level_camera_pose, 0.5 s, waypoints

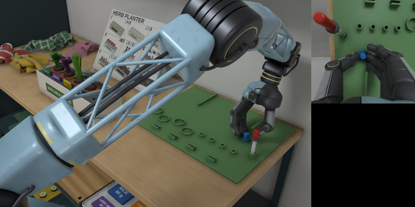R 302 621 853, -28 94 -18, -68 -7 73, 18, tips 0 -21 176, 30 19 178, 0 19 178, -30 22 178. Base. Camera 662, 0 51 86, 100 0 0
R576655463472594482432493573018t500500500i500500500m500500500r500500500 B500500500

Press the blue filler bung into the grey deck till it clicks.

R576656463472594482432494573001t500506498i500496500m500496499r500497499
